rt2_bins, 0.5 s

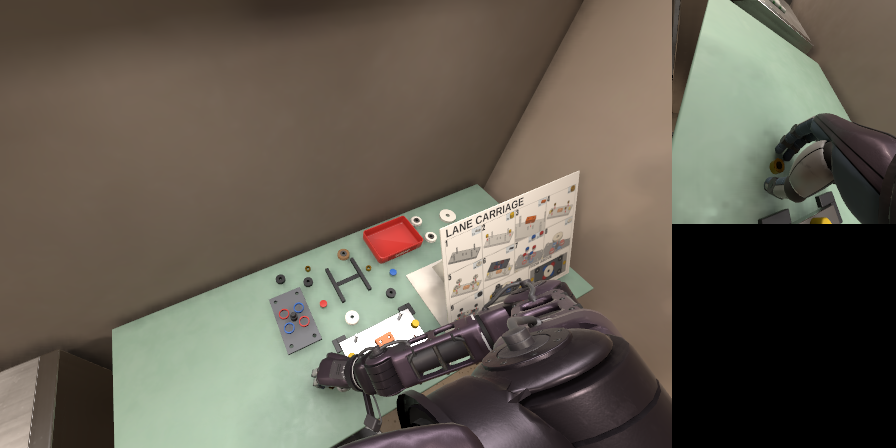R 246 -88 13, 0 0 -100, 64 77 0, 28, tips 13 19 105, 20 60 105, 5 60 105, -8 34 56, -18 33 50. Base. Camera 118 -36 758, 56 -27 -78, -44 -90 0

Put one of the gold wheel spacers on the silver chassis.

0 128 128 127 128 128 130 210 128 134 129 128 123 128 128 122 129 128 128 128 128 128 128 128 128 128
